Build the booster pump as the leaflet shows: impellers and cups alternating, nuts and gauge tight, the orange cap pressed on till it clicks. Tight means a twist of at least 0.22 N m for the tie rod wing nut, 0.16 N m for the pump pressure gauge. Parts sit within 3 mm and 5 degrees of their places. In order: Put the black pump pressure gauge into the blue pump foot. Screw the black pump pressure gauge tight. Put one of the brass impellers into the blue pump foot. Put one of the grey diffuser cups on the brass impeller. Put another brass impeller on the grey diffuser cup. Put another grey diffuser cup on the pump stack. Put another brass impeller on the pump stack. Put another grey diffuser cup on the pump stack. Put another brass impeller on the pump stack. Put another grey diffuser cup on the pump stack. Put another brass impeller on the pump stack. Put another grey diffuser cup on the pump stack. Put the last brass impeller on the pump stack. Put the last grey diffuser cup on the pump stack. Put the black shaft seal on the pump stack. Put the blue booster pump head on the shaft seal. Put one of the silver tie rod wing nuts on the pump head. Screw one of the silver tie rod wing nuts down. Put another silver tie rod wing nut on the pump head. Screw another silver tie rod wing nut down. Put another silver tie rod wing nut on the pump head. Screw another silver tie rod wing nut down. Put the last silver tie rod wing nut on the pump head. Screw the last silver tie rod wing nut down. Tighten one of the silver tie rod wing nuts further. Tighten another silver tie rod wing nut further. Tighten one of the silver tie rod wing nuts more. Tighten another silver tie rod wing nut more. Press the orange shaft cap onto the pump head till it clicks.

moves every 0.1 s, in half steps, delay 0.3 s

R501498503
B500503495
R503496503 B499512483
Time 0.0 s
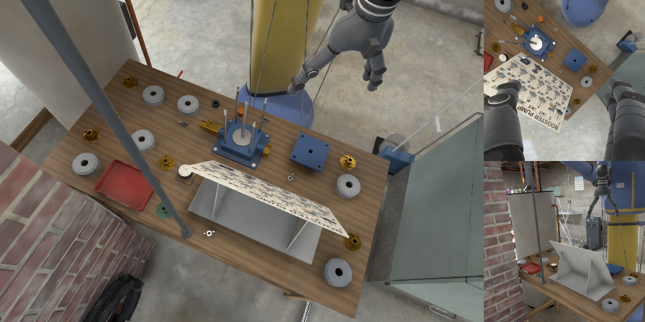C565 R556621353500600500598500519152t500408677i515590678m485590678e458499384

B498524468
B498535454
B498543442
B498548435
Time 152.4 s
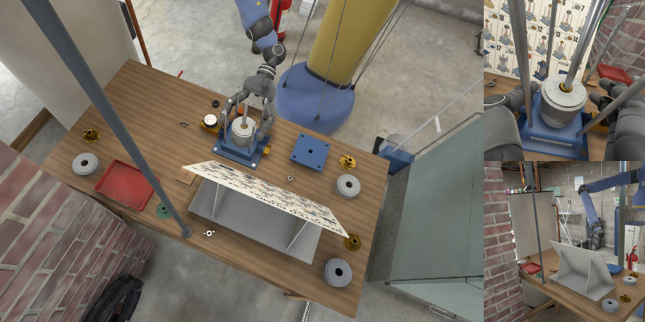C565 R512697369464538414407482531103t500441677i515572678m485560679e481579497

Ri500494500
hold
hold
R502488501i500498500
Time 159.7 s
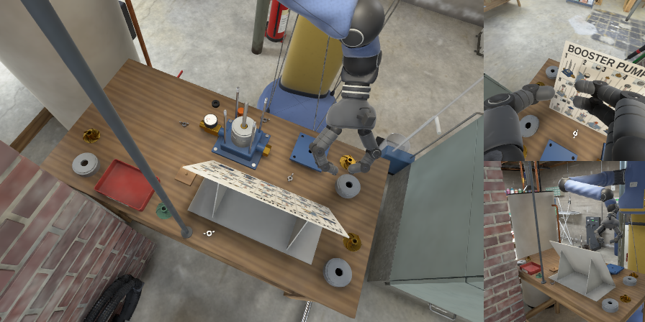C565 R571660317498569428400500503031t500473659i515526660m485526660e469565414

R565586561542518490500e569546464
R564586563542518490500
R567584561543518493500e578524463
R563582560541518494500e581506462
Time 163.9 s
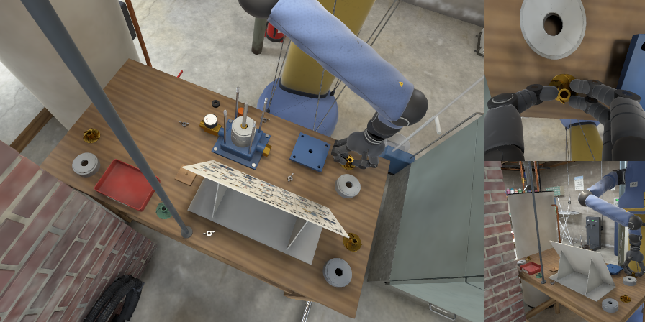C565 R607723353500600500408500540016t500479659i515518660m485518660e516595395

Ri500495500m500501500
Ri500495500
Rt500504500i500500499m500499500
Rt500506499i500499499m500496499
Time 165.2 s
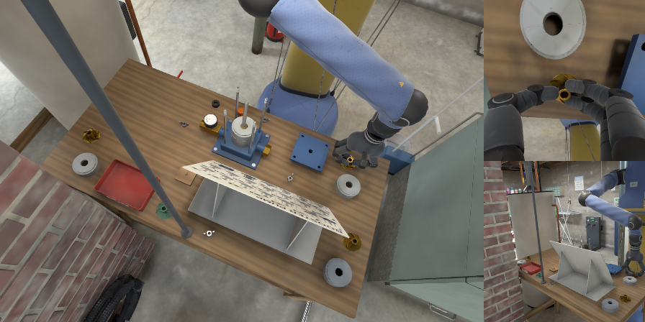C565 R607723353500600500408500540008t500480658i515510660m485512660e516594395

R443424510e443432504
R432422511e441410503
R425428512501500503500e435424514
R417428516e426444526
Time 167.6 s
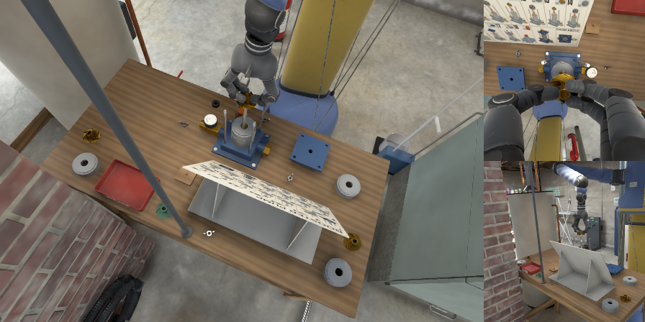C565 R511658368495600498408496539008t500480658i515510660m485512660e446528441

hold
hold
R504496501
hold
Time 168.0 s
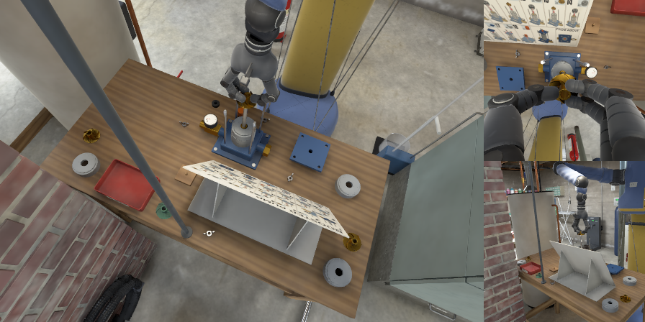C565 R511658369495600498408496539008t500480658i515510660m485512660e446528441

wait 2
R503500503
R503504503501500498500
R501506503
R500506504499500497500
R502506505
R503506503
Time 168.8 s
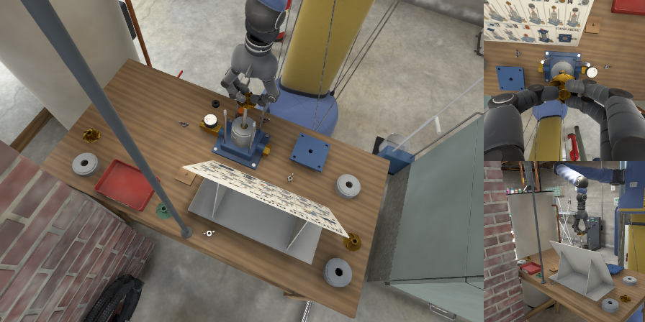C565 R511659369495600498408496539008t500480658i515510660m485512660e446529440

R504508501
R502508501
R502506501
R501506503
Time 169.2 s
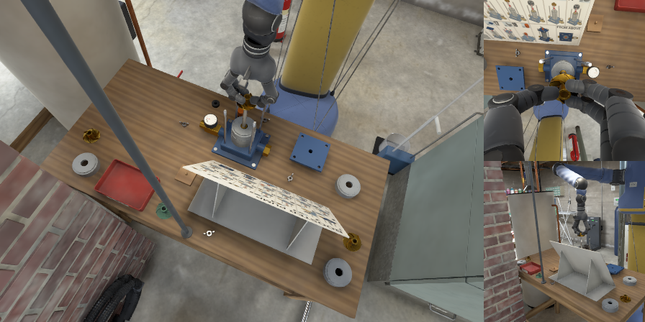C565 R511661369496600498408498539008t500480658i515510660m485512660e445531441

R503508503
R504508501
R504504501
hold
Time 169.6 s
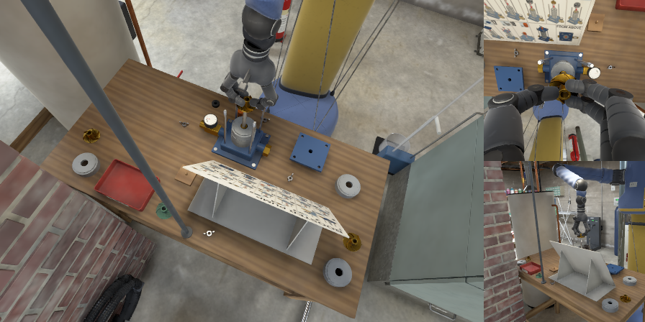C565 R511663369496600498408498539008t500480658i515510660m485512660e445532441

hold
R503502503
R503512503
R504528501
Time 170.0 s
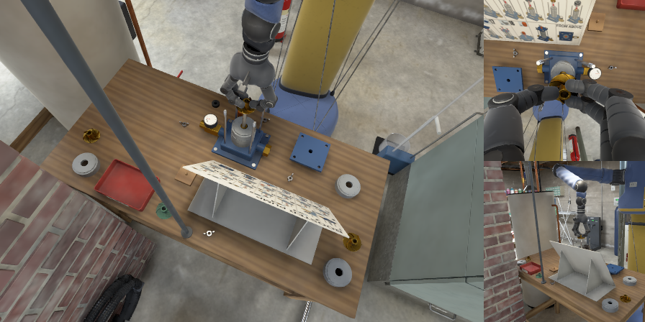C565 R511665369496600498408498539008t500480658i515510660m485512660e445533440

R504544501
R503560503e505534487
R501572503
R501568503
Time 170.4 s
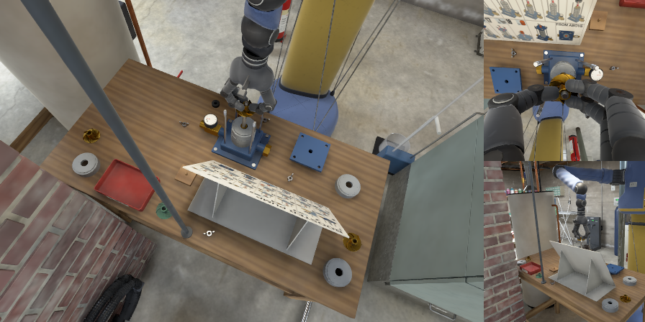C565 R511670369496600498408498539008t500480658i515511660m485512660e445535440

R504556501
R503538503
R501522503
R503508503
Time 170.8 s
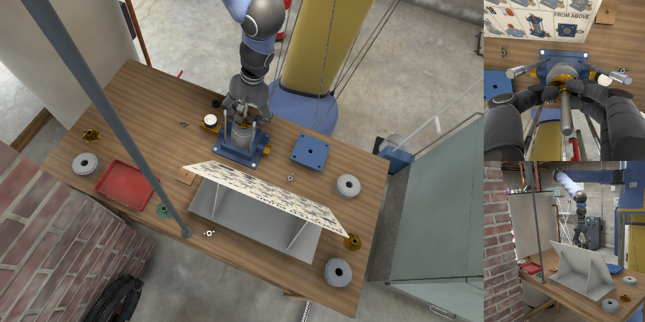C565 R511685369496600498408497539008t500480658i515511660m485512660e446543436

hold
hold
Rt500504498i500497499m500495497
R502494501t500501500i500499500m500498499
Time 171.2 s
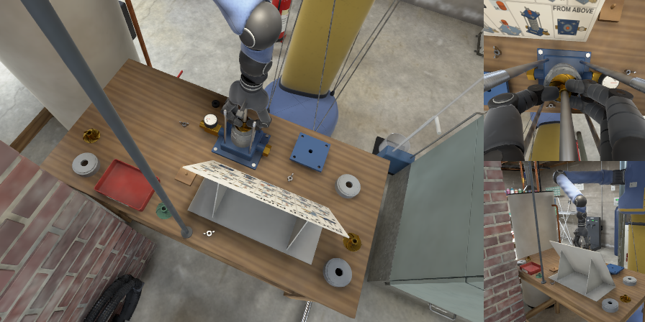C565 R511690369496600498408498539008t500481658i515511660m485512660e447547435

Rt500499500i500501500m500501500
R504494501t500498500i500502500m500502500
R504494501t500497500i500504500m500503500
R502492501t500496500i500505500m500504500
R501490503t500490500i500515500m500514500
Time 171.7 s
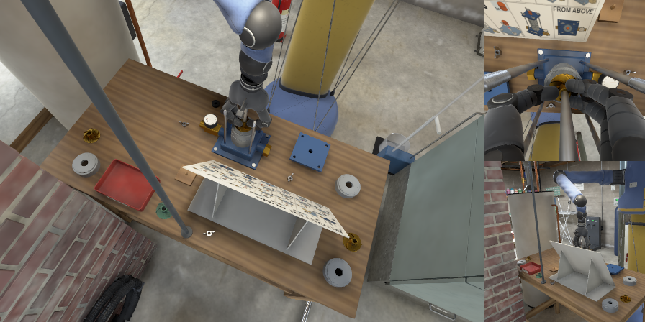C565 R511689369496600498408498539010t500479659i515511660m485513660e447547435

R503484503t500485503i500522502m500521502
R504466501t500483511i500526514m500525514
R502446501t500476516i500521515m500521515
R504424501t500476513i500523512m500523512e496458511
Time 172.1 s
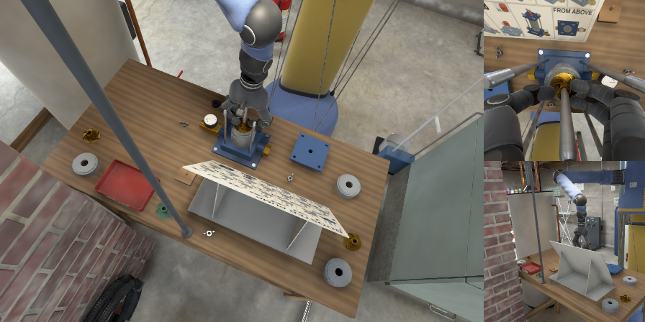C565 R511688369496600498408498539028t500472659i515522661m485523661e447547436

R509408499t500486506e498448512
R520410493i500510502e505450504
R534424489503500499500
R555444478503500497500t500499499
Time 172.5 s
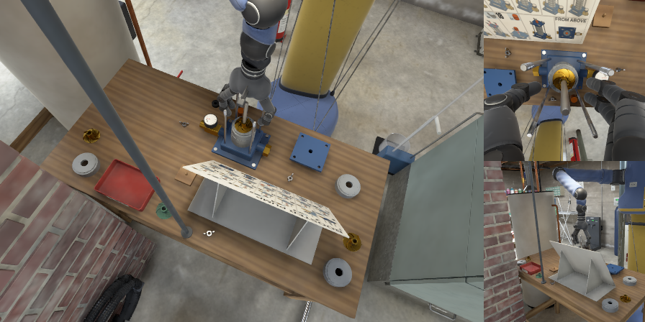C565 R511675369497600497408498539087t500443676i515552677m485553677e445540438

R571470469505500498500t500499500m500501500
R584500463505502498500
R595520459503500497500e560520431
R596536461501500498500e565528430
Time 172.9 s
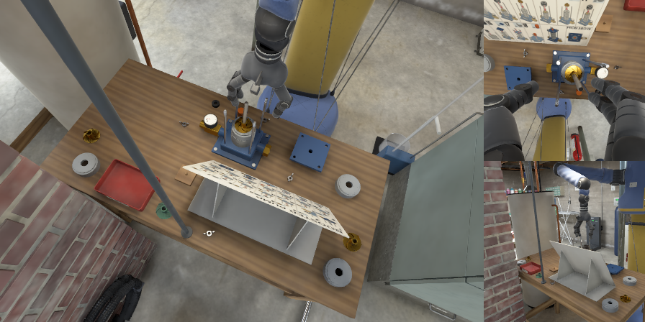C565 R520661365498600498408499539095t500441676i515558678m485558678e449531436

R593546463e566536433
R593552463e570544434
R591554464e573546438
R591556464e576550441
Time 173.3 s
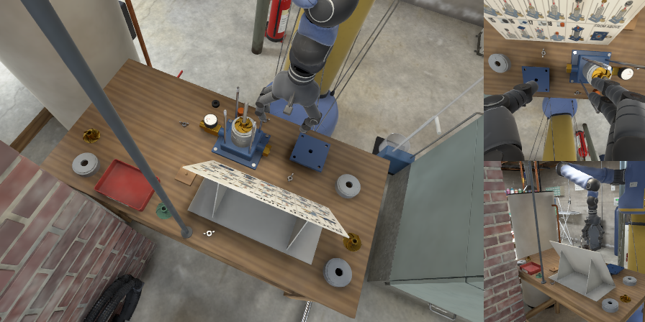C565 R540667356499600501408499540095t500440676i515558678m485558678e463534421

R591556464e576548447
R591554464
R591554464498500499500
R590554461
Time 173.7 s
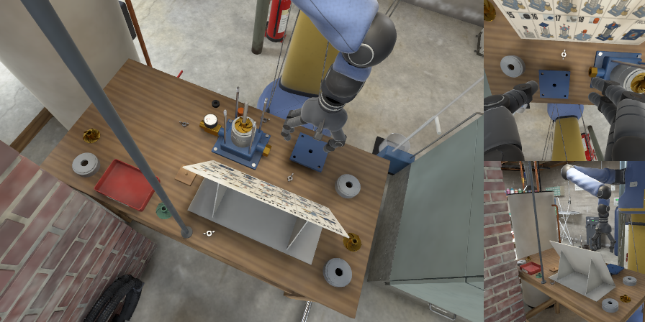C565 R560679348499600501408499540095t500440676i515558678m485558678e480543406

R589556463
R588554465
R583552467
R571544471
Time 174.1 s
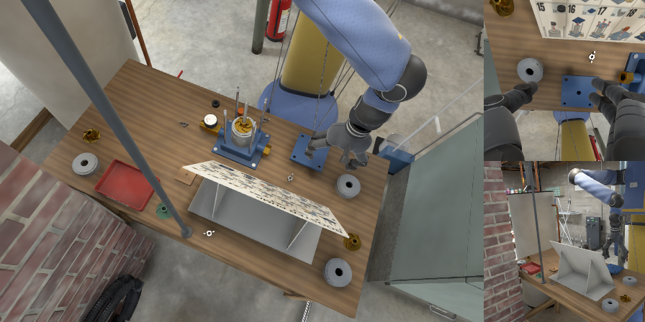C565 R582694338500600501408499540095t500440676i515558678m485558678e504557393

R556532476
R537520486
R522512493498500499500
R511504498
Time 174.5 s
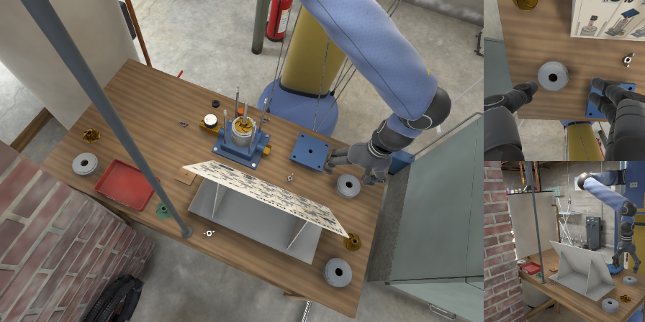C565 R596703332500600501408499540095t500440676i515558678m485558678e518564389

hold
hold
R502498501
hold
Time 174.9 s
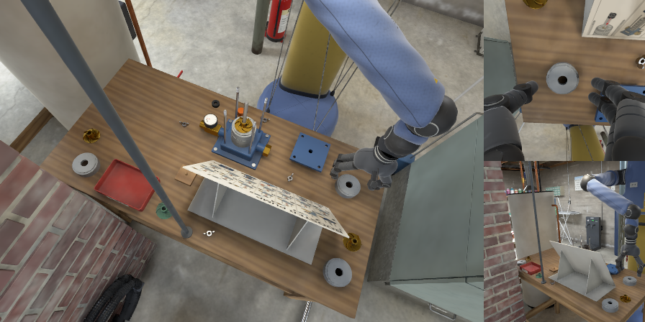C565 R601706330500600501408500540095t500440676i515558678m485558678e524568388

R502504501
R504514501
R504528501
R506540502
R504546501
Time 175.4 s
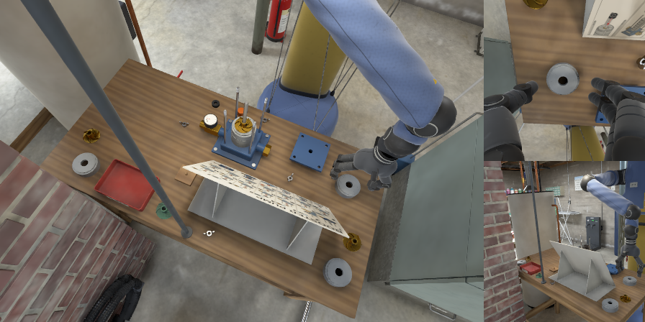C565 R601707330500600500408500540095t500440676i515558678m485558678e524568388

R504542501
R504532501
R504516500
R504506501
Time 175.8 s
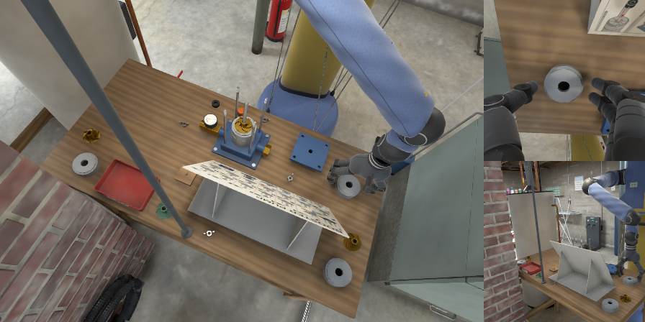C565 R601716330500600501408500540095t500440676i515558678m485558678e527574388

hold
hold
hold
Rt500509500i500491500m500491500
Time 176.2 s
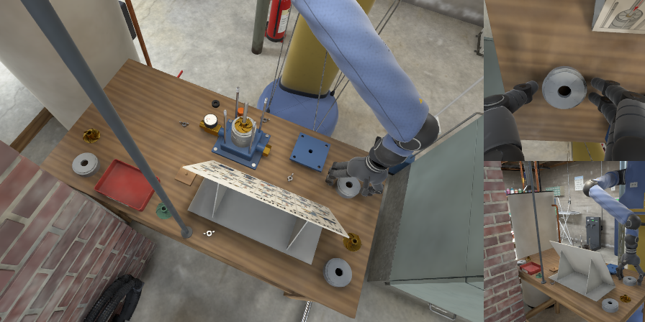C565 R602720330500600500408500540095t500440676i515558678m485558678e528577388

Rt500512500i500488500m500487499
Rt500511499i500488497m500488497
Rt500502500i500498500m500498500
Rt500512499i500491500m500491501
Rt500524496i500484499m500483499
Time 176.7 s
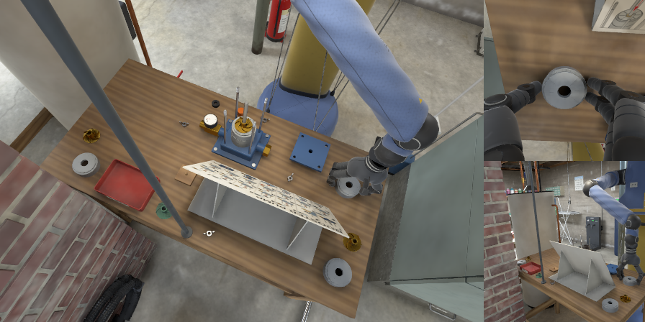C565 R602720330500600500408500540074t500450676i515548677m485547677e528577388

Rt500528494i500479497m500478497
Rt500524495i500483497m500481497
R501494503i500481497m500480496e507496498
R501486503t500522496i500482497m500481496
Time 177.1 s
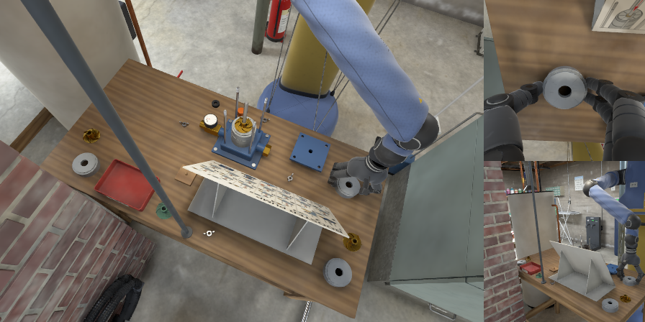C565 R602720330500600500408500540070t500453676i515546677m485546678e528577388

R497472503t500521496i500483497m500482496
R486456510t500520497i500484498m500483497
R471438515i500485498
R453428523t500519497m500484497
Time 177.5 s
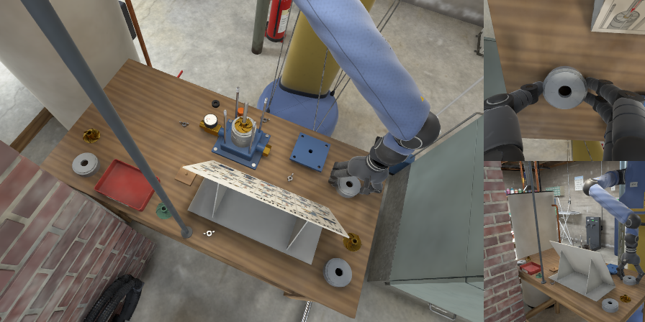C565 R601718330500600500408500540070t500453676i515546677m485546677e528576388

R437422530
R422420537
R415420538
R412420540
